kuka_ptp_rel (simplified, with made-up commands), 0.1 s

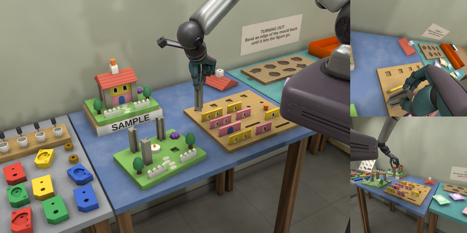R joints 22 63 52 106 83 -77 -36, 521 29 180, 0 0 -100, 44 -90 0, 18, tips 15 29 124, 24 63 125, 6 62 125, -10 41 57, -22 42 52. Torso joints 860. Base. Camera -181 748 671, 64 -56 -52, -67 -74 -4

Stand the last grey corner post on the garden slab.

PTP_REL {A1 -2.89, A2 0.59, A3 0.80, A4 -2.28, A5 3.43, A6 -2.87, A7 3.38}
GRIP(3.3)
